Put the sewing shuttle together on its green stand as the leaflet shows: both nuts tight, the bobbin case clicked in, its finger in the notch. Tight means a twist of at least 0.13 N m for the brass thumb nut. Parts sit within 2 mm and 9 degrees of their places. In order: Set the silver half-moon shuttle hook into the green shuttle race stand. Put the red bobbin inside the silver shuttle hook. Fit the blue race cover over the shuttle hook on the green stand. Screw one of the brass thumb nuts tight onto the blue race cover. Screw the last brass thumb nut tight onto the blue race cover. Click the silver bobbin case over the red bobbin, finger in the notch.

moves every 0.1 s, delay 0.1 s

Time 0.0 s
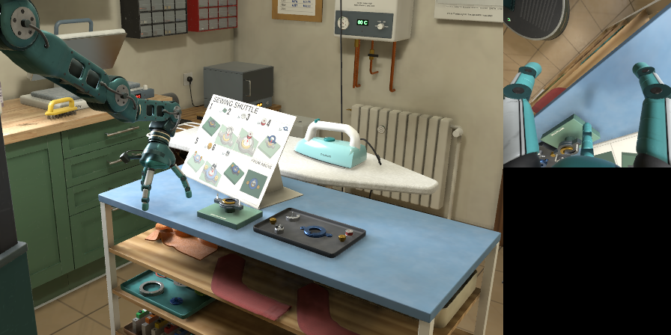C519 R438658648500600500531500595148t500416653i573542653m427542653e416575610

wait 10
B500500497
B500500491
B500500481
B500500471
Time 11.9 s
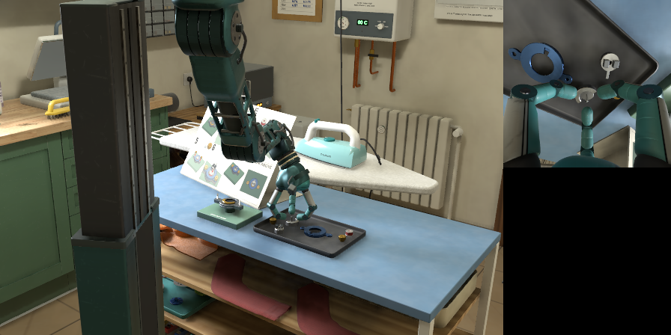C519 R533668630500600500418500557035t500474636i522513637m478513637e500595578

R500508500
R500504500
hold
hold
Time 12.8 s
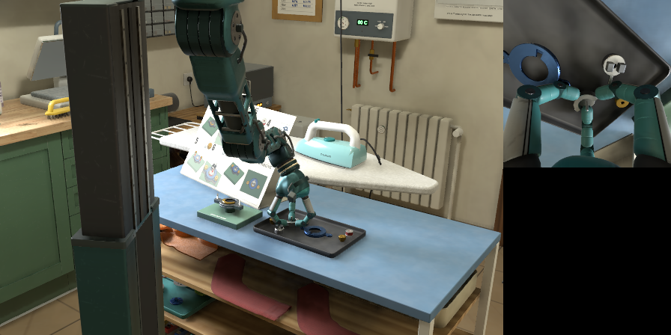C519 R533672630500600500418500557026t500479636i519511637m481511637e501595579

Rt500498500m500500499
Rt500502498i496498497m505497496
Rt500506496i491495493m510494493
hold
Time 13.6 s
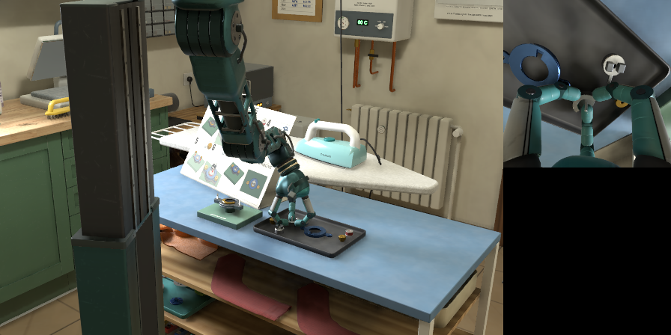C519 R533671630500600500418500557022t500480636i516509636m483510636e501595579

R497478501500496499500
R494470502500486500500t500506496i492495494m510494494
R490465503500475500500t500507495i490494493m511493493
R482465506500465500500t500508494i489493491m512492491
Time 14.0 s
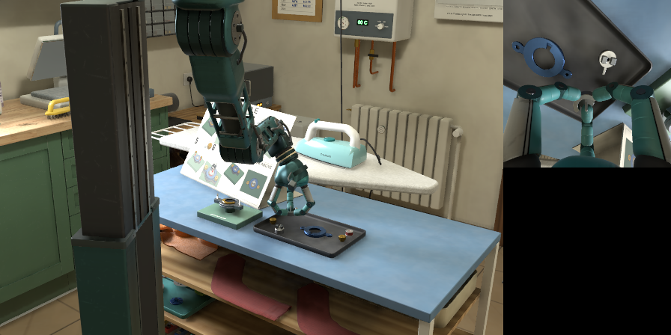C519 R532662631500600500413500549022t500480636i516509636m483510636e499597576

R474468510499458500500m512492491
R468476513499454500500m512492491
R465484514500454500500m512492492
R463492514500454500500m512492492
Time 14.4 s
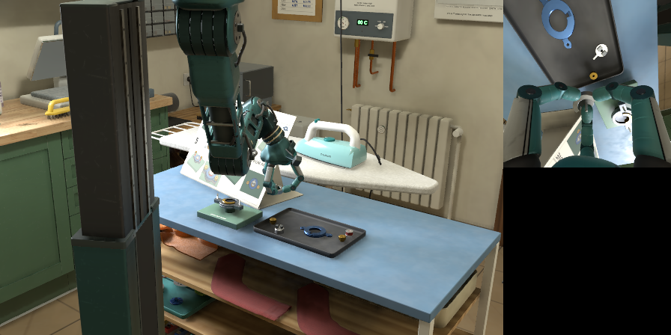C519 R521649635500600500400500491022t500480636i516509636m483510636e492602569

R462498514500454500500m512491492
R462504515500455501500m512491492
R462509515500457501500m512491492
R466514513501463500500m512491492
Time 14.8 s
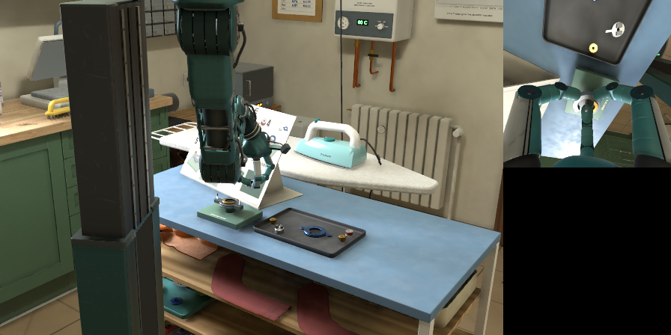C519 R505647641500600500430500429022t500480636i516509636m483510636e488605565

R472519510501470500500m512491492
R482520506500481501500m512491491
R491517503500491501500m512491491
R497510501500497501500i489493492m512491492
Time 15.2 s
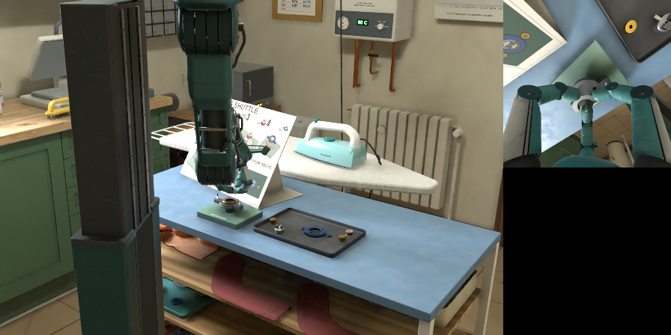C519 R492654645501600500468500405022t500480636i516509636m483510636e486605563

Ri489493492m512491492
Rm512491491
Rm512491491
Rm512491491
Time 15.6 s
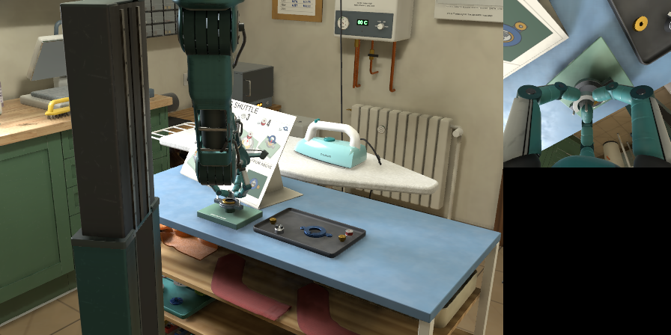C519 R492657646500600500470500404022t500480636i516509636m483510636e486605563

R502501498m512491491
R504502497m512490491
R503503498500499500500m512490491
R501504499m512490491
R500504500m512490491
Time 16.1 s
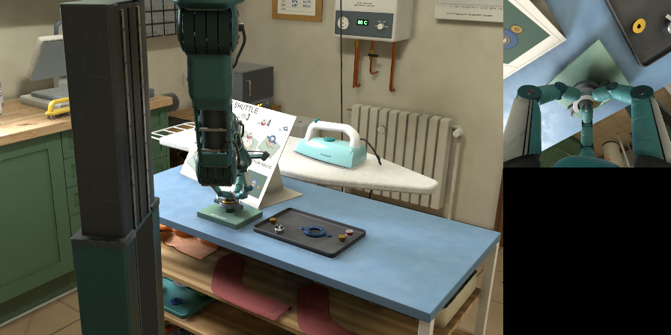C519 R493658645500600500471500404022t500480636i516509636m483510636e486606562

R500504500m512490491
R500504500m511490491
R500504500m511490491
R500504500m511490491
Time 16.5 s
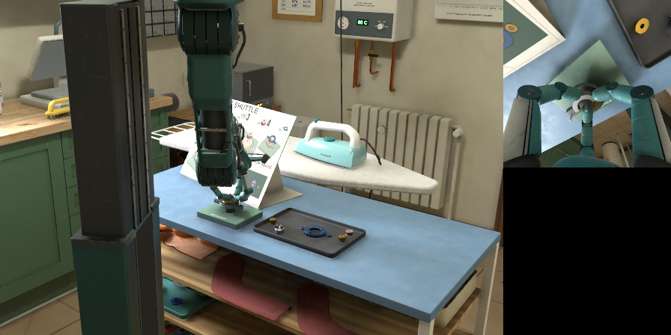C519 R493660645500600500471500404022t500480636i516509636m483510636e486606562

R500504500i489493492m511490492
R500503500i489493492m511490492
Ri489493492m511490492
Ri489493492m511490492
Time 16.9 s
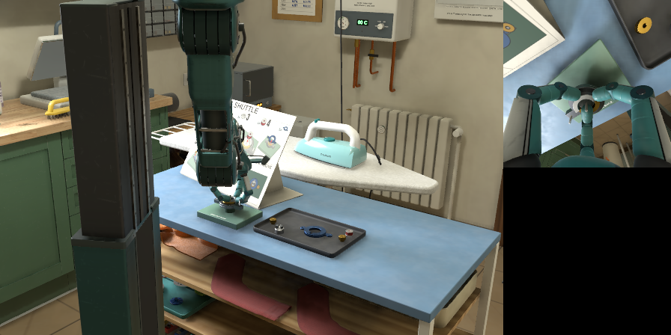C519 R493661645500600500471500404022t500480636i516509636m483510636e486606562

Ri489493492m511490492
Ri489493492m511490492
R500504499i489493492m511490492
R500505499i489493492m511490492
R500506499t500509494i490493491m511490492
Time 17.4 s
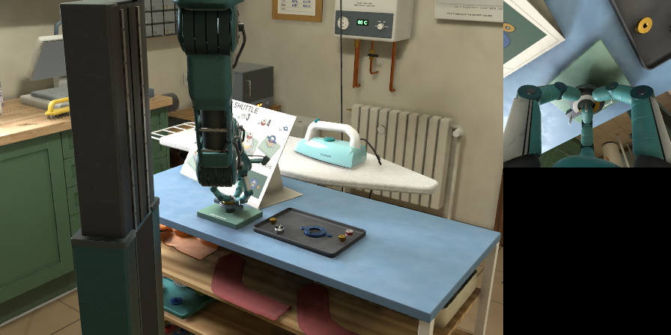C519 R493661645499600500471500404022t500480636i516509636m483510636e486606562

Ri490493491m511490492
Ri490493492m511490493
Ri490493492m511490493
R500500501500500500500i490493492m511489493
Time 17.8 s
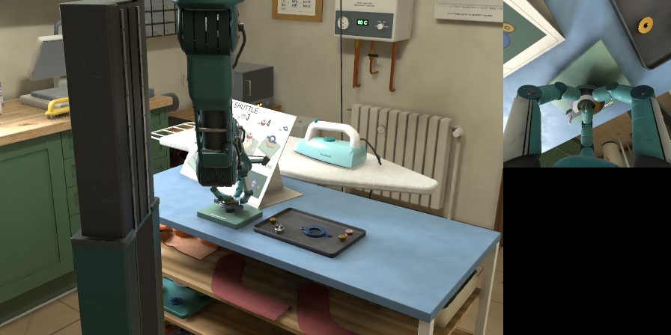C519 R493661645499600501471500404022t500480636i516509636m483510635e486606562

Ri490493492m511489493
R500501501i490493492m511489492
Ri490493492m511489492
Ri490493493m511489492
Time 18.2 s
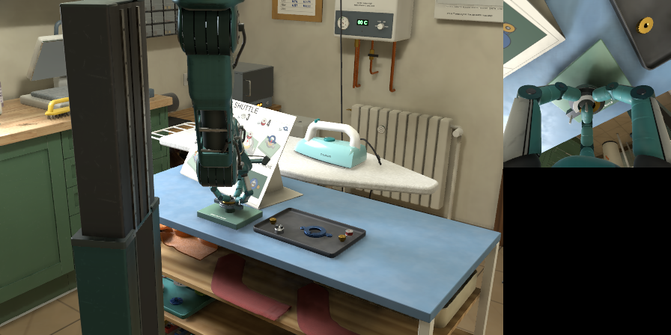C519 R493661645499600501471500404022t500481636i516509636m482510636e486606562

R500500500500500500500i490493493m511489492
Ri490493493m511489492
Ri490493492m511489491
Ri490493493m511489492
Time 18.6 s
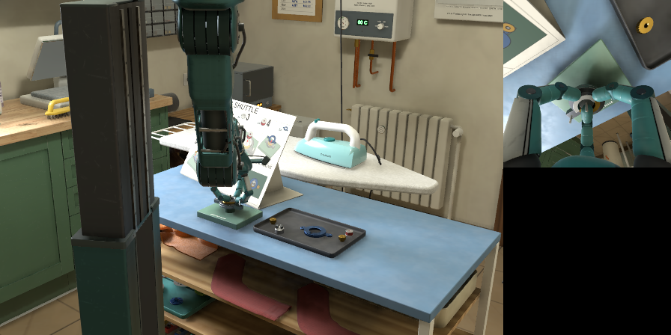C519 R493661645499600501471500404022t500481636i516509636m482510636e487606562

Ri490493493m511489492
Ri490493493m511489492
Ri490493493m511489492
Ri490493493m511489492
Rt500507496i493495495m509492494
Rt500502498i497498498m503497498
Rt500499500i501500500m499500500
Rt500498500i501501500
Rt500498500i502501500m498501500
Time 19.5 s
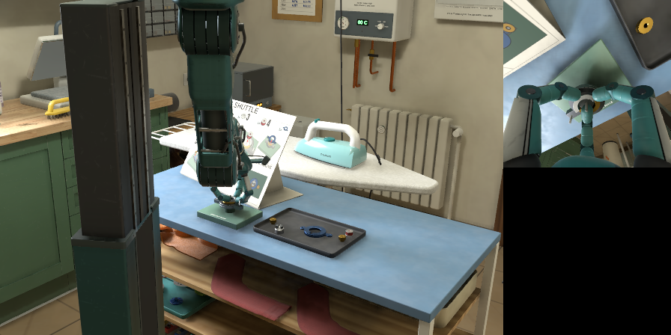C519 R493661645499600501471500404022t500480636i516509636m482510636e486606562

Rt500497500i503502500m497502500
hold
Rm497502501
hold
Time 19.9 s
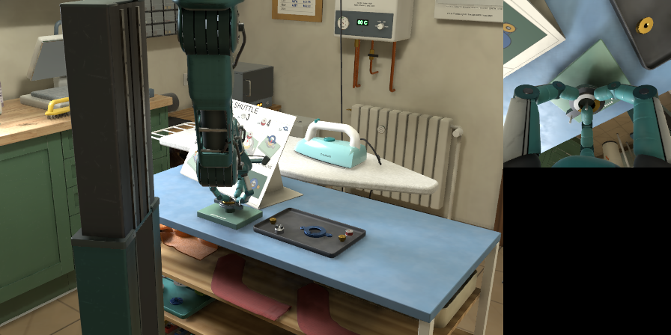C519 R493661645499600501471500404028t500477636i519511636m480511636e486606562

hold
R500496499499501499500t500501500i499499500
R503491498m499501501
R510483496500503499500i501500500m501500500
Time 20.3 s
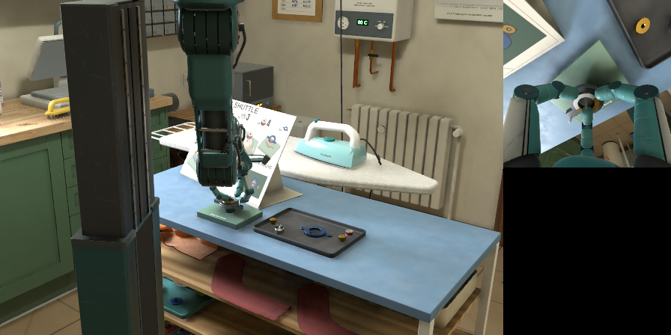C519 R493660645500600500471500404029t500477636i519511636m479512636e486606562

R520477492500506499500
R534478487500510500500t500500501m502499500
R546483482500514500500
R551489480500517500500
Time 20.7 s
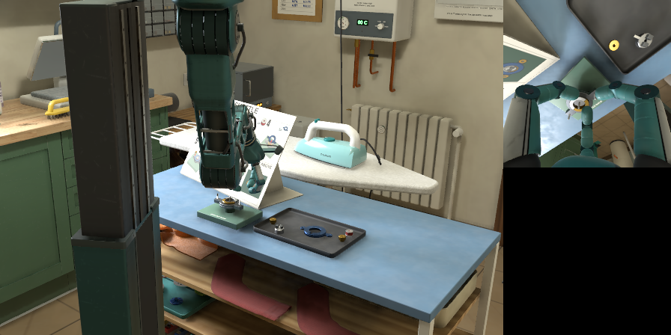C519 R504651641500600500460500409029t500478636i520511636m480512636e489606561

R552493480500519500500
R552496480499520500500
R552499480499521500500
R553501480500522499500
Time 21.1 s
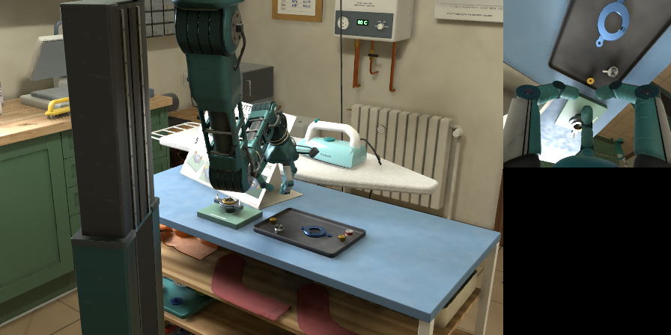C519 R527648632499600500435500424028t500478637i520511636m480511637e495607558

R552502480500521499500
R552504480499521499500
R552507480499521499500
R551511481500519499500
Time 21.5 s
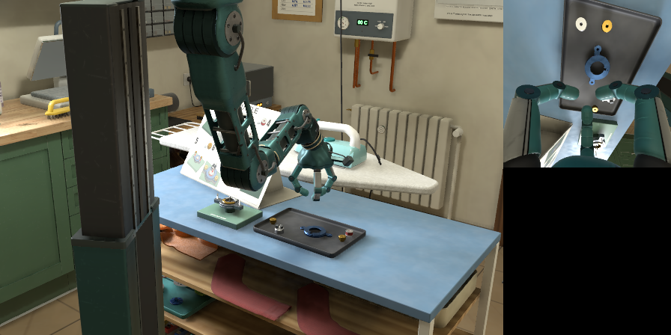C519 R550649623500600500414500449028t500478637i520511636m480511637e502606558

R548515481500517499500
R539519485500514499500
R528522489500510500500
R515521494500506500500
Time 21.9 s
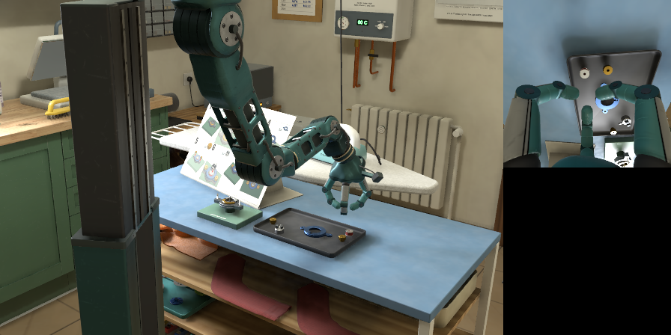C519 R569657616500600500404500471028t500478637i520511636m480511637e510603560

R507517498
R501509500
R500502500500500499500
hold
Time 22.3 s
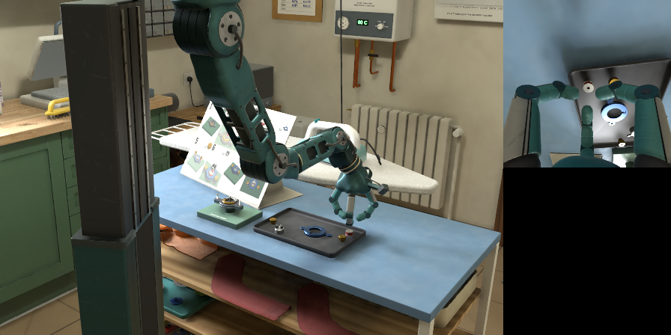C519 R572663615500600500403500475028t500478637i520511636m480511637e513602561

hold
R499498499500503500500
R499495500500508500500
R499496501500516500500
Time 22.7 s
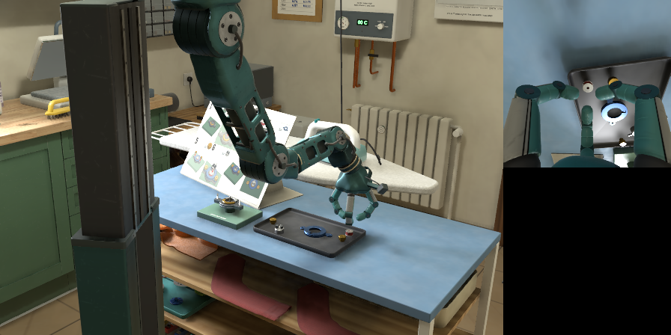C519 R572662615500600500402500478028t500478637i520511636m480511637e512602561

R498498501500522500500
R498501500500525500500
R499502500500525500500
R500503500500519500500
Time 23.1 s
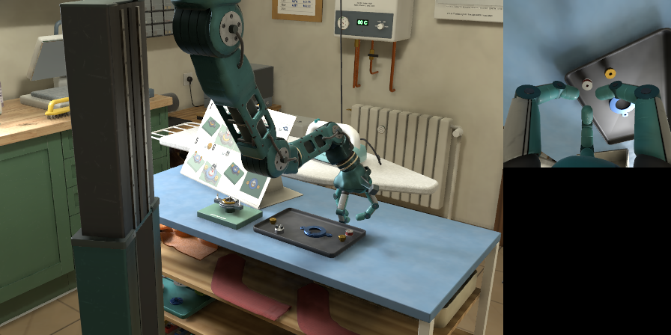C519 R571662615500600500401500511028t500478637i520511636m480511637e513600564

R500503500500511500500
R500502500499505500500
hold
R500500500500500500500
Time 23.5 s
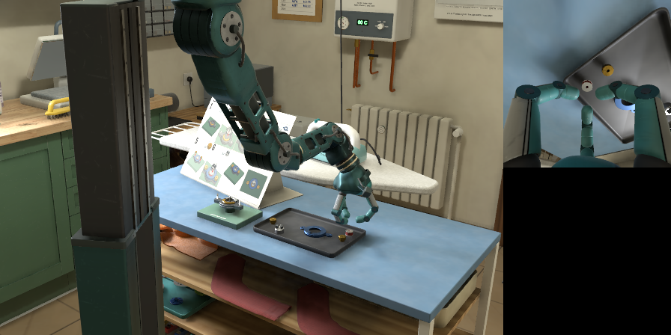C519 R572663615500600500404500526028t500478637i520511636m480511637e515598567

hold
hold
hold
R500507500
R500514501
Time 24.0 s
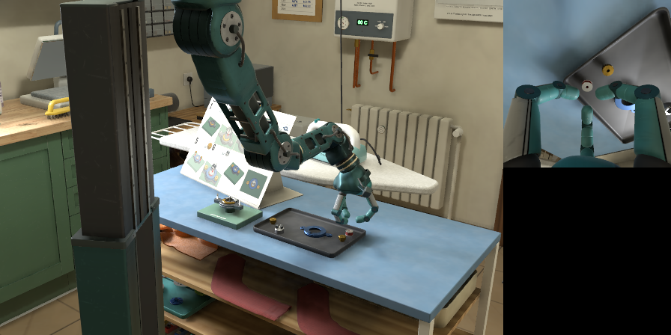C519 R571663615500600500403500526028t500478637i520511636m480511637e515597568

R500516501
R500514501
R500511500
R500508500
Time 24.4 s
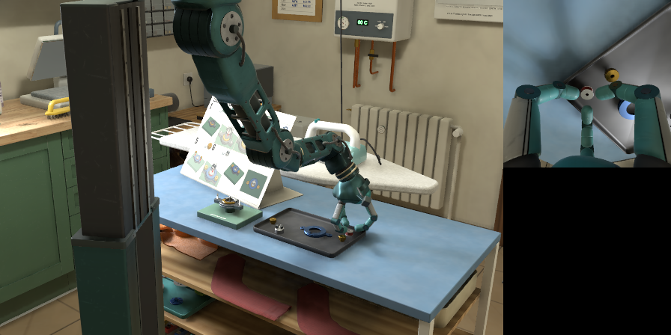C519 R571670616500600500403500526028t500478637i520511636m480511637e516596569

hold
R500502500t500499500i500500501
hold
Rt500505500i496498501m504497500
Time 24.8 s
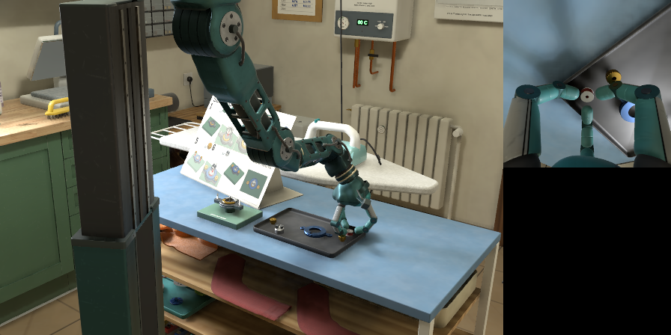C519 R571671616500600500403500526029t500477637i520511636m480511637e516596570

Rt500505500
Rt500505500i496498500m504497500
Rt500504500i496498500m505497500
Rt500504500i496498500
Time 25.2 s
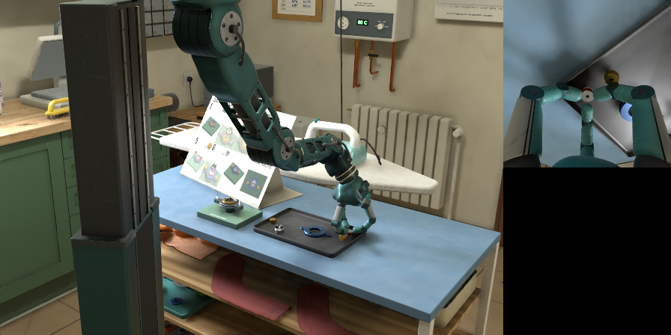C519 R571671616500600500404500526019t500483637i516509636m485509637e516595570

Rt500499500i501500500m505497500
Rm505497500
Rm502499500
Rt500503499i496498499m502499498
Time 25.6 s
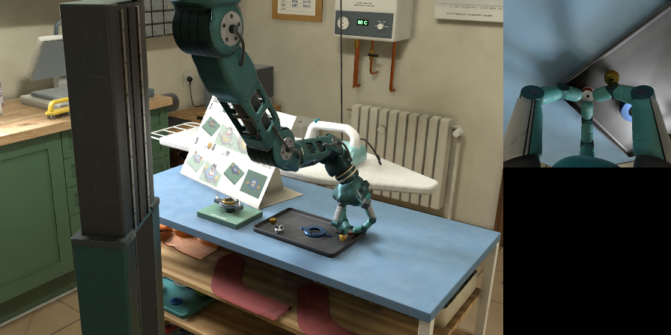C519 R571671616500600500404500526015t500482637i516509636m490506637e516596570

Rt500505498i494497498m503498497
hold
Ri494497497
Rm504498497
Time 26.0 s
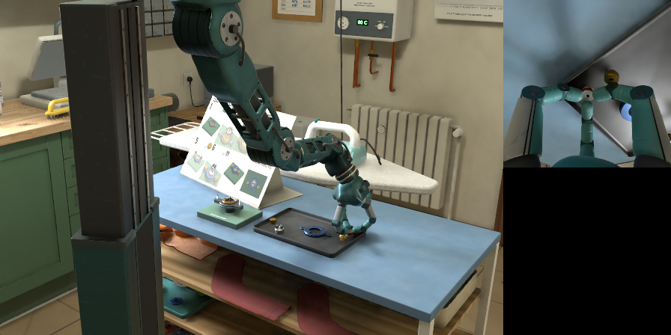C519 R572671616500600500404500526014t500484636i516509636m489506636e516596570

Ri494497496m505497496
Rt500504498i493496496m506497496
R499501499
R499499499t500505497i492496495m507496495
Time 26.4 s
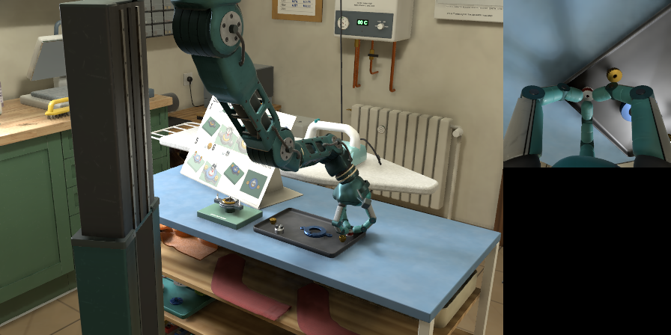C519 R572671616501600500403501526014t500484636i515509636m489506636e516596570

R498492500
R497482501t500504497i493497496m506497495
R492473502t500503498i494498497m505497496
R485467505i494498497
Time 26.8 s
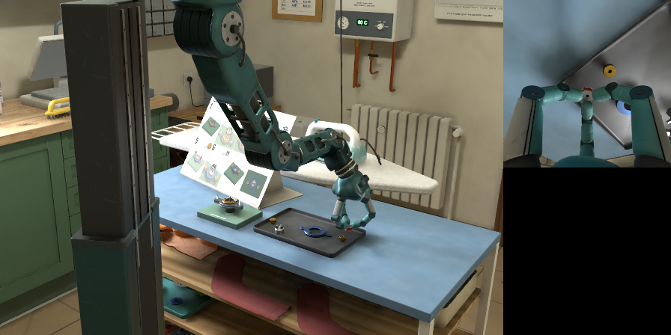C519 R571665616500600500403500526014t500484636i515509636m489506636e515597568

R474466509i494498496
R463469514t500504498i493497496m506497496
R454475517t500505497i492497495m507496495
R450482519i492497495
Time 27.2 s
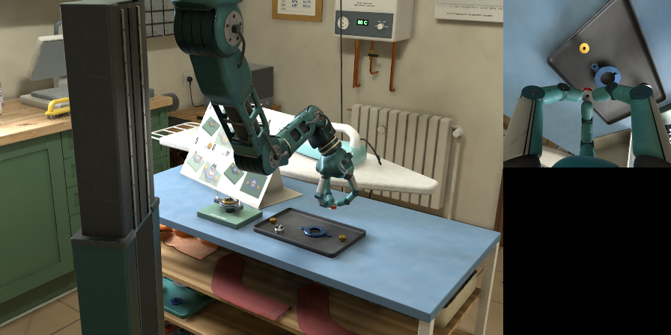C519 R557651621501600500403500526014t500484636i515509636m489506636e509600568

R448489519i492497495
R447493519i492497495
R447496520i492497495
R447498520500499501500t500503498i494499497m505497497
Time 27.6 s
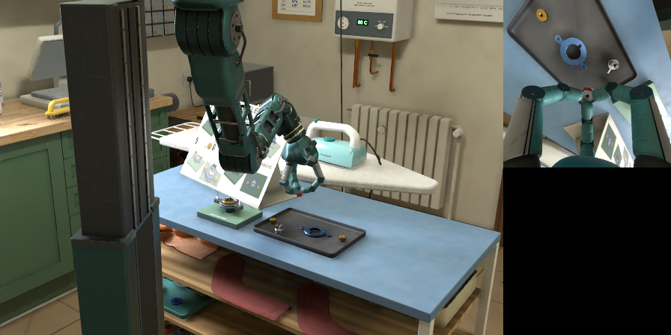C519 R534646629501600500403501526014t500484636i515509636m489506636e499600571

R447500520i494499497
R447501520t500504498i493498496m506497496
R448503519t500503498i494499496m505497496
R449506519i494499497
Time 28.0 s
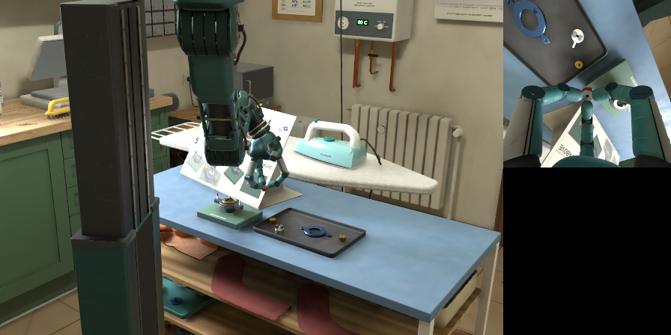C519 R511647637501600500403501525014t500484637i515509636m489506637e490598576

R454508517i494499497
R462510514i493499496
R473512510i494499497
R484513506i494499497
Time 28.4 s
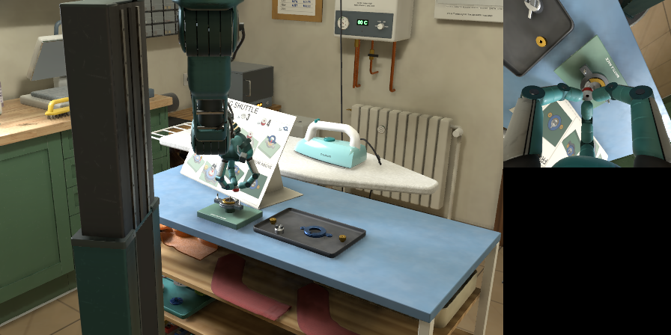C519 R492651644501600500403501525014t500484637i515509636m489506636e481594582

R493510503i494499497
R498505500i494499497
Ri494499497
Ri494499497
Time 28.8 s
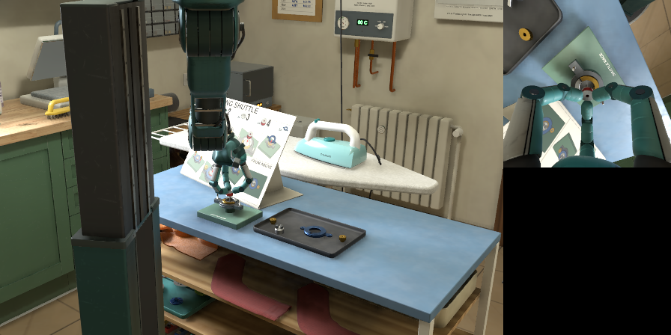C519 R489654645500600500403500525014t500484637i515509636m489506636e479592584

Ri494499497
R500501500i494499497m506497496
R501502501i494499497
R501503501i494499497
R500504500i494499497
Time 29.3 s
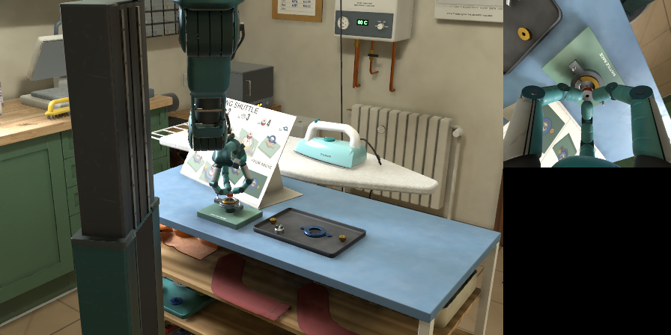C519 R489655645500600500403500525014t500484637i515509636m489506636e479592584

R500504500i494499497
R500504500i494499497
R500505500i494499497
R500505500i494499497
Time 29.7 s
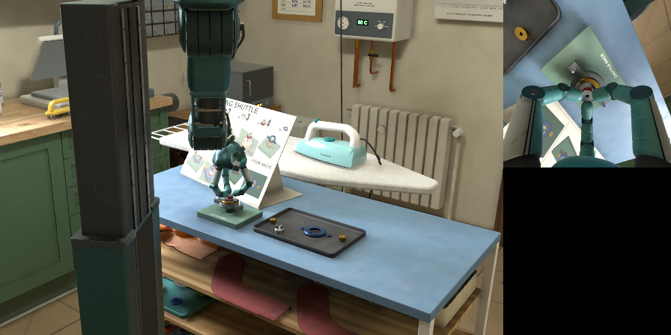C519 R489657645500600500403500525014t500484637i515509636m489506636e479592585

R500504500i494499497
R500504500i494499497
R500504500i494499497
R500505500i494499497
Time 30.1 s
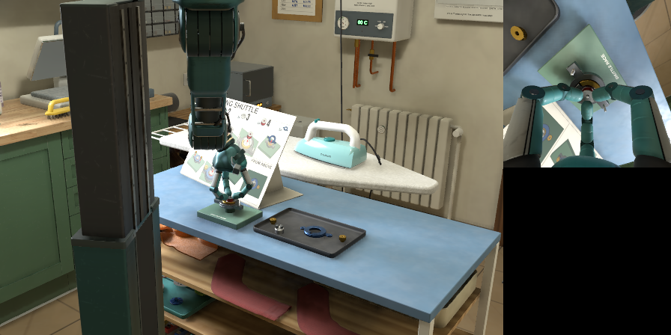C519 R489659646500600500403500525014t500484637i515509636m489506636e479591585

Ri494499497
Ri494499497
R500501499i494499496
Ri494499496
Ri493499496
Rt500502499i497499498m503498498
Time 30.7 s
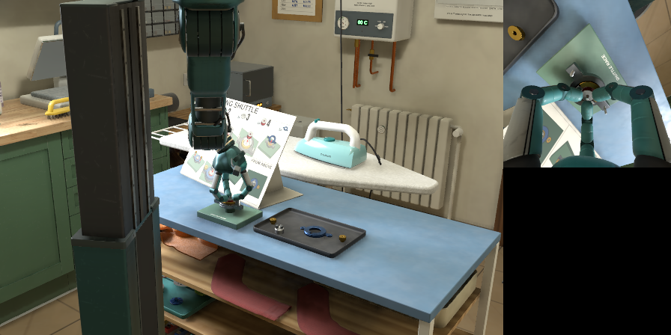C519 R489660645500600500403500525014t500484636i515509636m489506636e479591585

R500501500t500501500i500500501m501500500
Rt500499500i501501500m499501500
Rt500498500i502501500m498501500
Rt500497500i502501500m497501500
hold
R500499500t500494501i504502500m494504501
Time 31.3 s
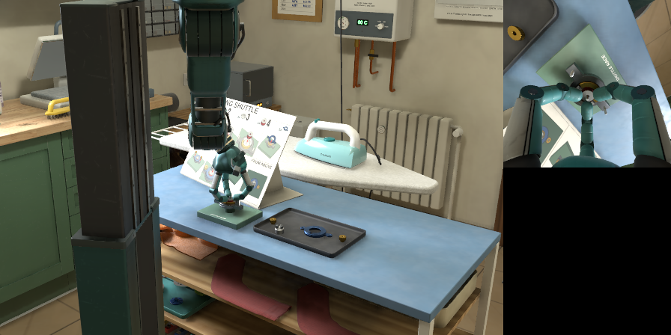C519 R489660645500600500403500525017t500482636i517510636m488507636e479591585

R500497500t500487502i508505500m486508501
R500492500t500489500i507504500
R500487500t500495500m492504500
R500486500t500500499
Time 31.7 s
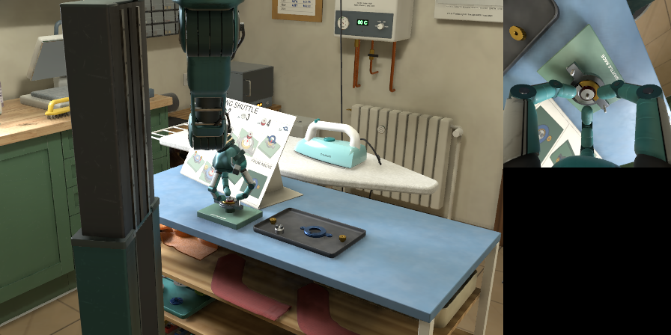C519 R489658645500600500403500525038t500471637i523513636m477513637e479591585

R500486500
R500490500
hold
R500499500
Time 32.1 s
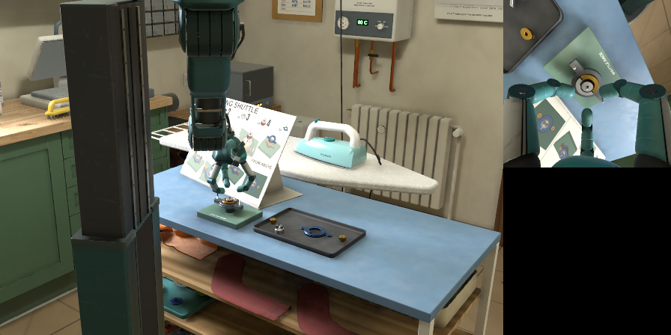C519 R489653645500600500403500525041t500471636i525514636m475515637e479592584

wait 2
Rt500498502i502501502m499501502
Rt500487511i512507511m489507511
Rt500467517i529517517m471517517
Rt500454513i539523513m461522513
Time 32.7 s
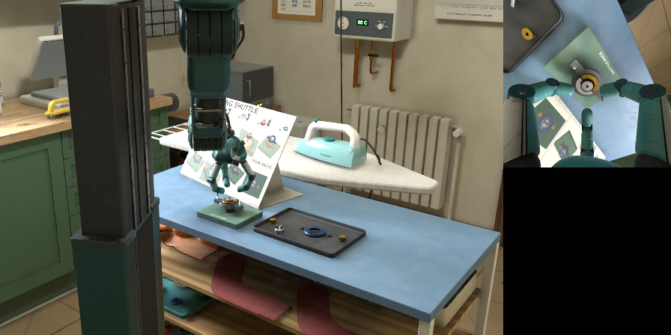C519 R489653645500600500403500525057t500463644i532518644m468518644e479592584

Rt500464505i535520504m466520504
Rt500477499i522512499m479512499
hold
hold
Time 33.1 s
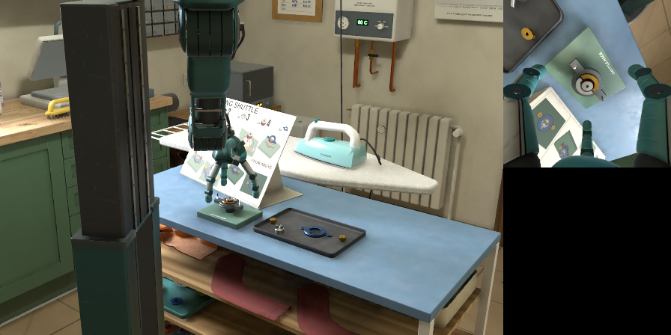C519 R489653645500600500403500525143t500420653i570540653m431540653e479592584

hold
R504494498t500510500i495497500m505497500
R510489495t500513500i490494500m510494500
R520487490500502500500t500511500i490494500m510495500
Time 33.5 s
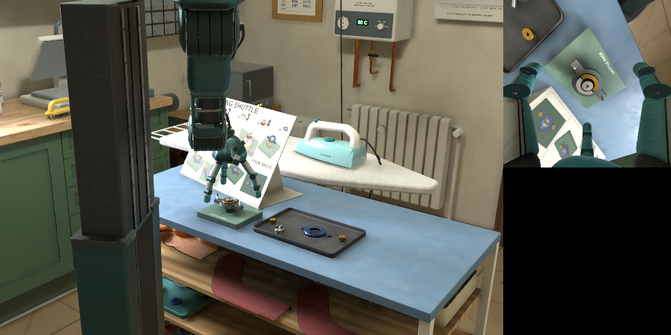C519 R490652645500600500403500525148t500419653i572541653m429541653e480592584

R530488485500504500500t500507499i491495499m509495499
R541492481500507500500t500505500i490494500m509495500
R549496477500510500500t500504500i490494500m509495500
R553499475500512500500t500505500i489494500m510494500
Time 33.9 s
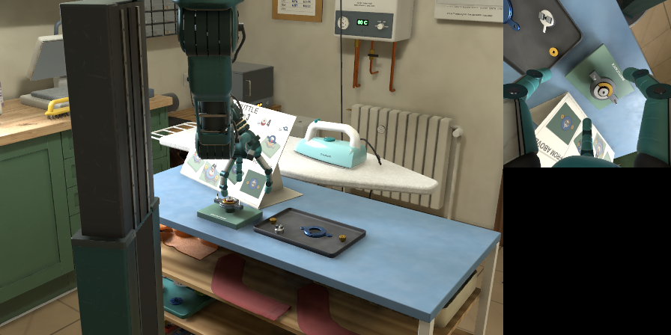C519 R502647639500600500405500531119t500432652i559534652m442534653e486596579

R553502476500513500500t500507500i490494500m510494500
R552504477500515499500t500508500i490494500m510494500
R552506477500518499500t500508500i490494500m510494500
R551511477500524500500t500508500i496498500m504498500
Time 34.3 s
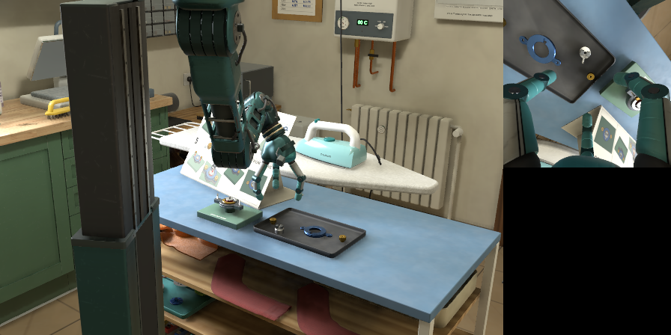C519 R526647629500600501413499550095t500440653i546527653m453527653e496599574

R548517478500528500500t500508500i496497500m504498500
R535524481500528499500t500508500m503498500
R521527486499525500500t500500499i498499500m502499500
R510524491499516500500t500503500i493496499m507496499
